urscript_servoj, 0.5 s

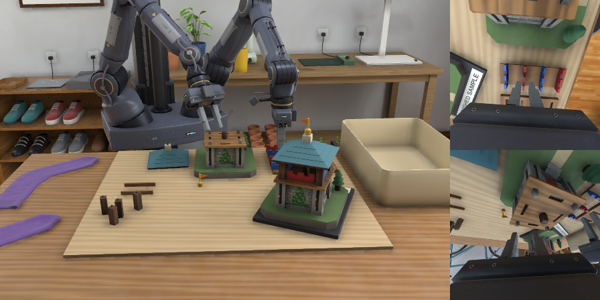R joints -58 39 -28 105 -43 23 63, 508 33 159, 60 7 -80, -13 99 -1, 31. L joints -4 41 -9 82 -18 58 77, 543 243 83, 0 1 -100, -94 35 0, 16. Torso joints 490. Base. Camera 1653 -373 588, -86 33 -38, 37 93 -2
servoj([-1.0210, 0.6854, -0.4827, 1.8308, -0.7558, 0.4038, 1.1067]) # right
rq_move(183) # right
servoj([-0.0769, 0.7095, -0.1494, 1.4363, -0.3083, 1.0103, 1.3388]) # left
rq_move(218) # left
set_torso([0.490])
set_base([0.000, 0.000, 0.0000])

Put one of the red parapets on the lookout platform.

servoj([-0.5537, 0.6545, -0.2892, 1.6470, -0.5251, 0.6160, 0.7063]) # right
servoj([-0.0670, 0.7479, -0.1536, 1.4402, -0.3085, 0.9624, 1.3410]) # left
set_base([0.000, 0.000, -0.0002])
